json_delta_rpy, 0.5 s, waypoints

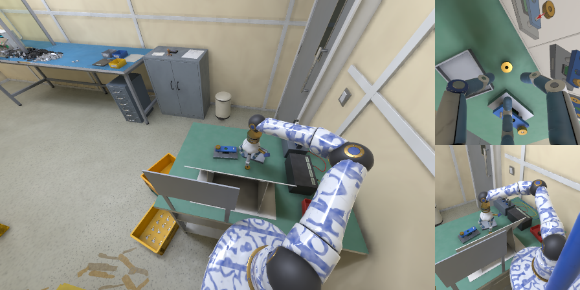R 537 101 92, 0 0 -100, -42 91 0, 52, tips 0 -34 147, 30 17 147, -29 17 146. Base. Head 11 49. Camera 17 166 767, 65 13 -75, 20 -98 0

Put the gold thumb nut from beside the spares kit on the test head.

{"arm": {"position": {"x": -2.2, "y": -6.4, "z": -29.1}, "rotation": {"roll": 0.0, "pitch": 0.1, "yaw": 5.0}, "index": {"index_x": 0.3, "index_y": 0.6, "index_z": -0.6}, "middle": {"middle_x": 0.4, "middle_y": 0.3, "middle_z": -0.1}}}
